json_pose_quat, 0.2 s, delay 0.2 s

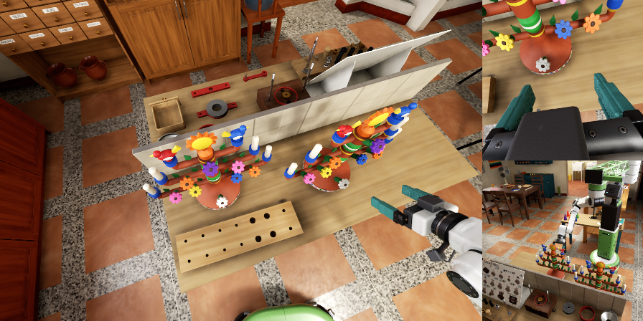R 605 -247 158, 68 16 -71, 23 -97 0, 94. Base. Head -6 65. Camera 502 189 718, 42 -4 -91, -10 -99 0
{"arm": {"position": [0.605, -0.247, 0.158], "rotation": [0.043, -0.919, -0.110, -0.376], "gripper": 0.094}, "base": [0.000, 0.000, 0.000], "head": [-0.101, 1.138]}

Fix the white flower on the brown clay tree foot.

{"done": true}
